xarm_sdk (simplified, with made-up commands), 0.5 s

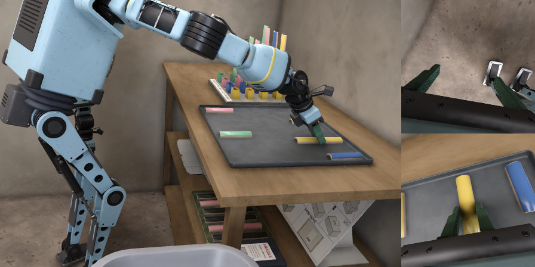R 493 -707 841, 51 -26 -82, -45 -89 0, 31. L 142 322 378, 1 0 -100, 1 -100 0, 110. Base. Camera -476 -1332 1287, 58 72 -39, 80 -60 7
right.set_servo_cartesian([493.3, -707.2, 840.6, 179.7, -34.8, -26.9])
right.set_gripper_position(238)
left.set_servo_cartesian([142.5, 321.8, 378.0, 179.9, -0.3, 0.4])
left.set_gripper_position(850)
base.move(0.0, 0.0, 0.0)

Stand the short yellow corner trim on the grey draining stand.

right.set_servo_cartesian([499.3, -653.2, 903.0, 155.2, -27.4, 8.8])
right.set_gripper_position(6)
left.set_servo_cartesian([142.7, 321.6, 378.2, 179.9, -0.3, 0.4])
base.move(0.2, 0.1, 0.0)
